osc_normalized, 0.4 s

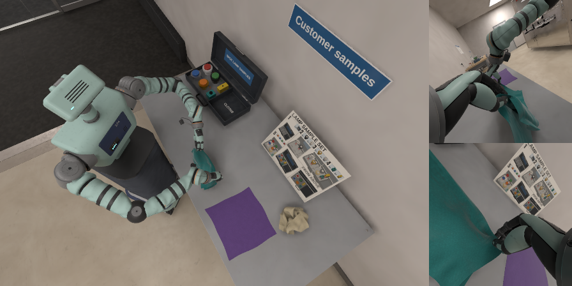R 563 43 81, 2 -2 -100, 79 61 0, 0, tips 14 37 102, 18 48 105, 4 47 105. L 415 148 156, 0 -44 -90, -74 61 -30, 0, tips 13 -37 102, 18 -47 105, 3 -46 103. Base. Camera 696 -250 1207, -18 40 -90, 93 37 -2

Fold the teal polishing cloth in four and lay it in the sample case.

[0.119, -0.005, 0.216, -0.029, -0.016, 0.204, 1.00, 0.000, 0.000, 0.000, 0.000, 0.000, 0.000, 0.000, 0.000, 0.000, -0.019, -0.069, 0.051, 0.211, -0.147, 0.184, 1.00, 0.000, 0.000, 0.000, 0.000, 0.000, 0.000, 0.000, 0.000, 0.000, 0.000, 0.000, 0.000]
